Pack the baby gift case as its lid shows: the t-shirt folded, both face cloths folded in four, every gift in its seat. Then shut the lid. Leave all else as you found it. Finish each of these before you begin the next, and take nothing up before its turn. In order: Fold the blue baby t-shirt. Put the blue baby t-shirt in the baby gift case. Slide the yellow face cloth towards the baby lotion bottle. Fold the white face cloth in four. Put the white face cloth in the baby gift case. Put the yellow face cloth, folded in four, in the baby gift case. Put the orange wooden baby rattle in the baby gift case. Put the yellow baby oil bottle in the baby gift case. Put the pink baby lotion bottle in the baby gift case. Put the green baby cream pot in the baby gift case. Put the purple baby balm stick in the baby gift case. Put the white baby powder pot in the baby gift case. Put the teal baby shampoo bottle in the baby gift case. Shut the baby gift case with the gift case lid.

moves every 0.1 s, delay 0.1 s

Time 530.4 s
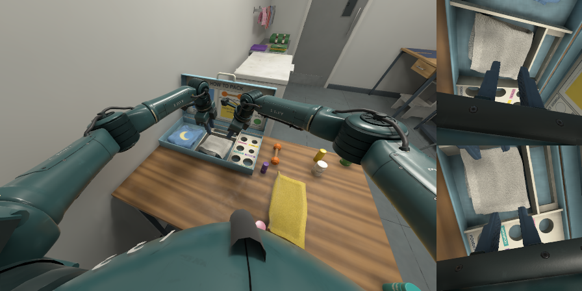C545 R514603381472592529537483591027e575544306 L495605388517598512536482592028e440553321 E508545

R498494492e504492500 L499494493498500500503
R499498496499500501500 L500498497499500500500
L500500499
hold
hold
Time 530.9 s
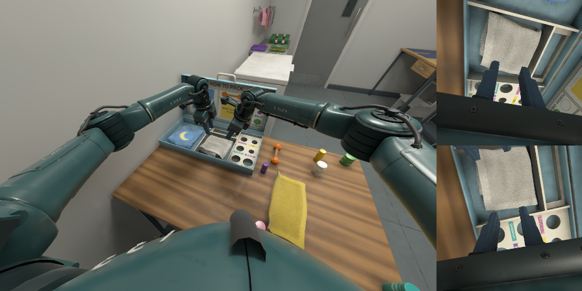C545 R513601377470592526537486592030e578542306 L495603384516598509536485592031e437552321 E508545

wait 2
R500500500 L500500500
hold
R501500497 L499501499
R501500492 L499503498499500501503
R502500486499500500500 L499506496499500502500
R504500481498500500503 L500508495499500502500
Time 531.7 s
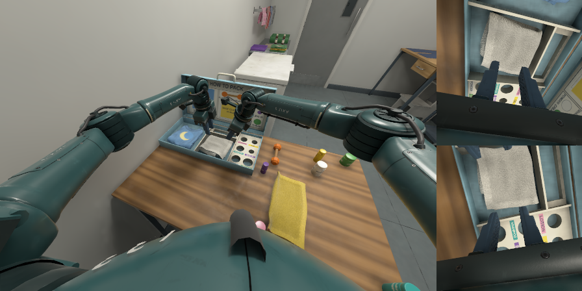C545 R513601376470592526537486592030e579541305 L494603384516598509536486592034e437552321 E508545

R505500476498500501500 L499511493499500503500
R505501472 L498512492499500504504
R504502471498500501500 L498513492499500504500
R502503472498500501504 L498513493499500503500
R499504473498500501500 L499514494499500503500
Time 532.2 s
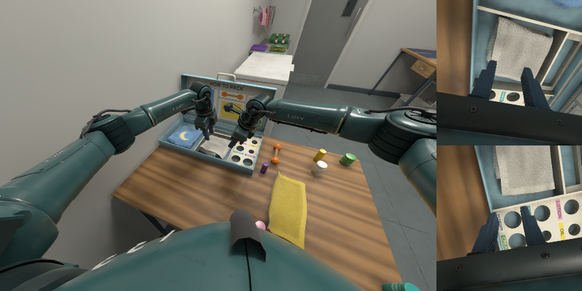C545 R516601363469592523537489592033e590540302 L494609380510599507537490592038e437555320 E508545

R497505475 L499514495
R494507477 L500514496500500502500
R491509478 L500515496500499502503
R489509479 L500516497500499502500
R490509479499500500503 L500516498500500502500
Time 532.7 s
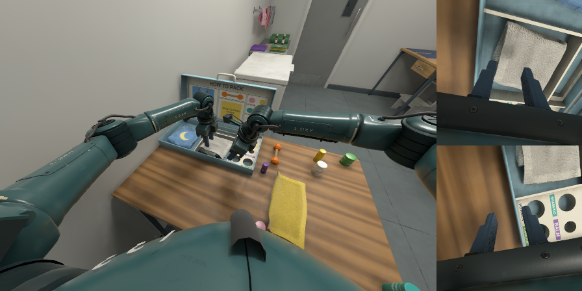C545 R514605349469592522537491592037e595541299 L493617377506600506537492593041e438558320 E508545

R491508481 L500514498500500502500
R492507485500500500500e498500501 L500511497500500502500
R494505489e499497501 L500508498
R496503493e498500501 L500505499
L500502500
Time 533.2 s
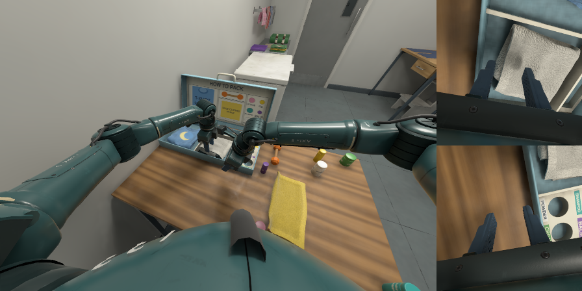C545 R509608340469592522537491592040e594541300 L493623376503600506537493593041e440560319 E508545

R499500499
hold
hold
L500501500
L500503500
L500506500
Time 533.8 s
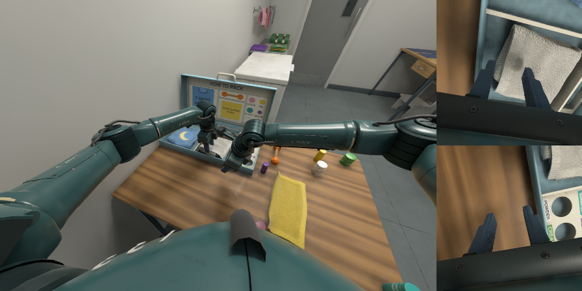C545 R509609339469593521537491592040e594541300 L493624376503600506537493593041e440561319 E508545

L500508500
L500510500
L500510500
L500509500
L500508500
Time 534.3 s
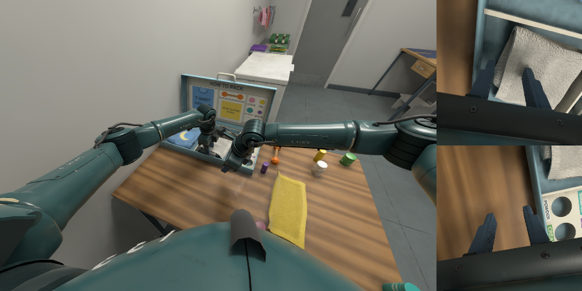C545 R509609339469593521537491592040e594541300 L493628376503600506537493593041e441562318 E508545

L500507500
L500505500
hold
hold
hold
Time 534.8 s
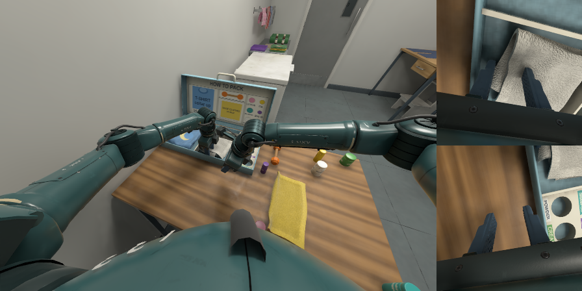C545 R509609339469593522537491592040e594541300 L494631376503600506537493593040e442563318 E508545

hold
hold
L500502500
hold
hold
hold
L500502500500500500491
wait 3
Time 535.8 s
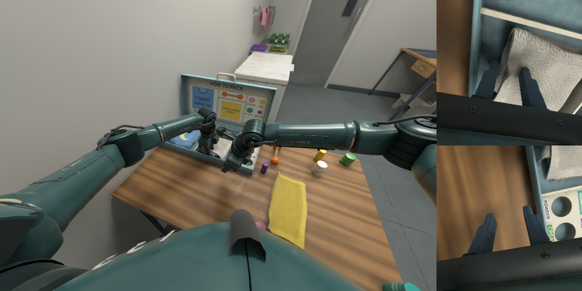C545 R509609339469593521537491592040e594541300 L494631376503600507537492593032e442564318 E508545

L499502499499500501492
hold
hold
hold
L500502499499500500492
hold
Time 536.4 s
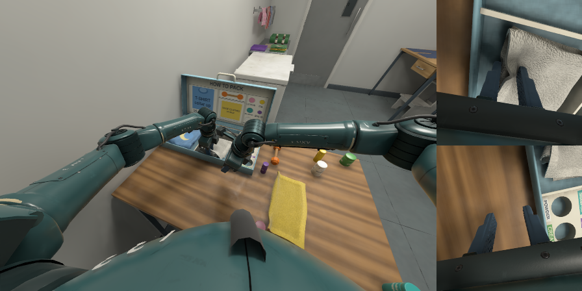C545 R509609339469593522537491592040e594541300 L494631376502600507537493593024e442563318 E508545

hold
hold
L500503499500500500491
L500502499
hold
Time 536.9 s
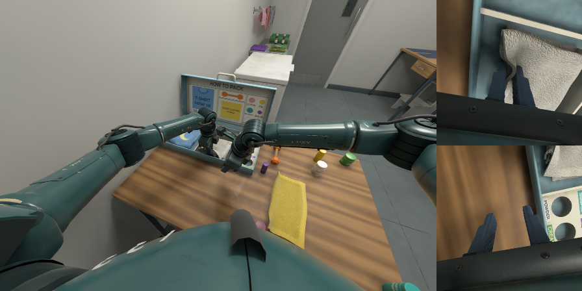C545 R509609339469593522537491592040e594541300 L494631377503600507537493593011e442563318 E508545

hold
L499503499499500500495
L499502499
L500502500500500500495
L500502500500500500495
L500503500500500500495
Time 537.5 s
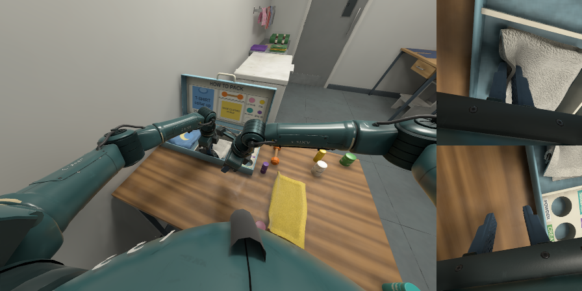C545 R509609339469593522537491592040e594541300 L494631376503600507537493593009e442563318 E508545

hold
L499502500
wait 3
L500500500
L500498500
L500494501
L500490501
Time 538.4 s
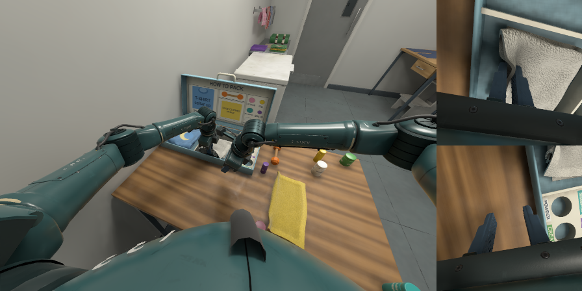C545 R509609339469593522537491592040e594541300 L494630376503600507537493592009e441563318 E508545

L501486502
L501485503
L502485504
L502486505499500500500
L502486505
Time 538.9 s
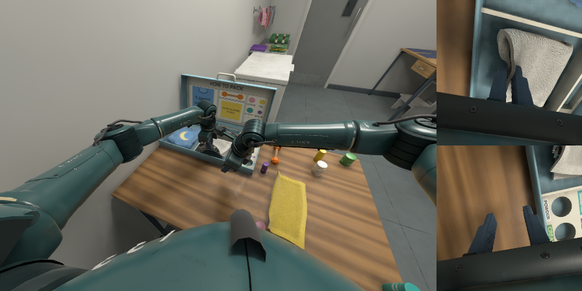C545 R509609339469593521537491592040e594541300 L494623377503600507537493593009e441560319 E508545

L502488504
L502491503
L501494503
hold
hold
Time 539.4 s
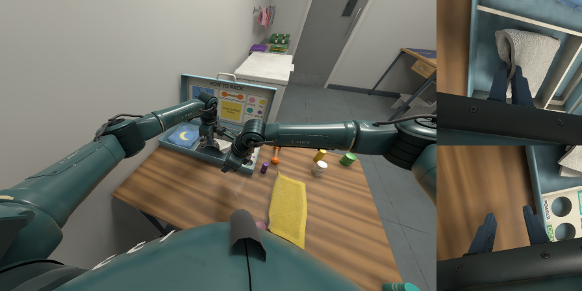C545 R509609339469593521537491592040e594541300 L495618380503600506537494593009e443557320 E508545

hold
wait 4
R498501501502498500500
R495503502504497501500
R491506504507495501500
R487507506510493502500
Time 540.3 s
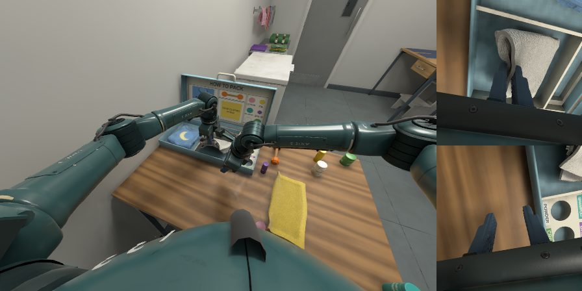C545 R507610340467591524535488593040e594542300 L495618380502600506537494593009e443557320 E508545

R485508507512491502500
R484509507512490502500
R485508508512491502500
R486507507511492502500
R490505505508494501500
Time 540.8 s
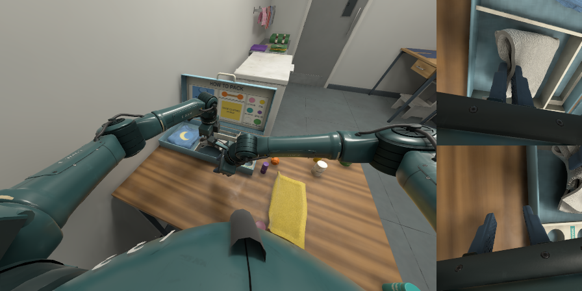C545 R499614344459583537520469593040e591547301 L495618380502600506537494593009e444557320 E508545

R493504503505496501500
R497502502503498501500
R499500501501499500500
hold
R500500500
